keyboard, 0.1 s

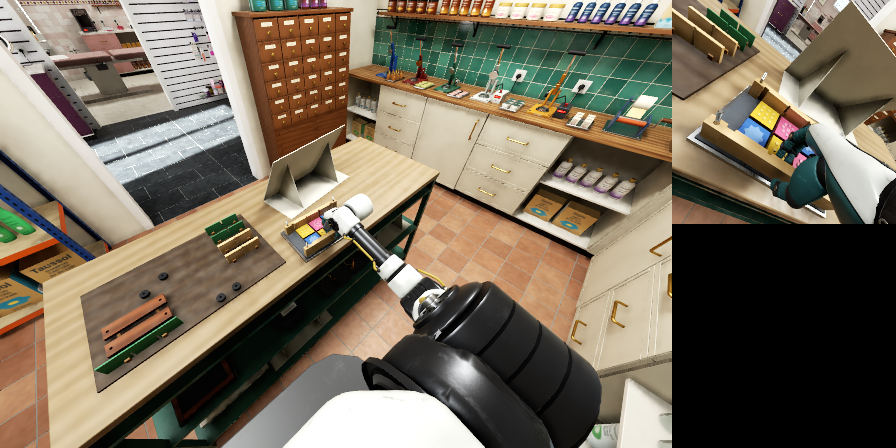R -13 640 569, -1 100 1, -62 -1 78, 28, tips 14 26 124, 24 68 125, 6 68 125, -10 40 61, -22 40 56. Base. Head -40 46. Camera 693, 0 72 69, 100 0 0

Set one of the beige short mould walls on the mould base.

> a3 r15 s1 x1 ring 0 0 1 little 0 0 1
